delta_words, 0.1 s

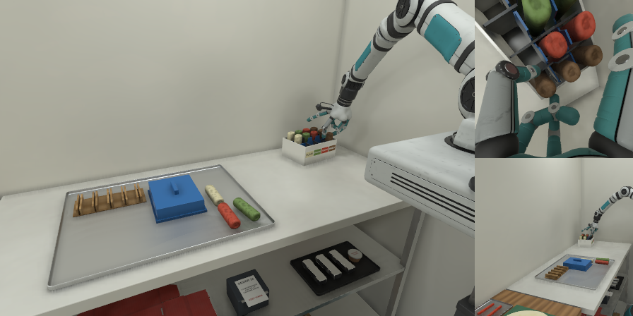R 426 404 1246, -15 95 27, 80 -4 60, 102, tips 0 -48 146, 111 -36 130, 69 95 129, -6 10 145, 20 6 93. Base. Camera 1375, 0 39 92, 100 0 0

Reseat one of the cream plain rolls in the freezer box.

R right 0 open 1t500501501i500500500m500500500r498502502l500500500 B500500500
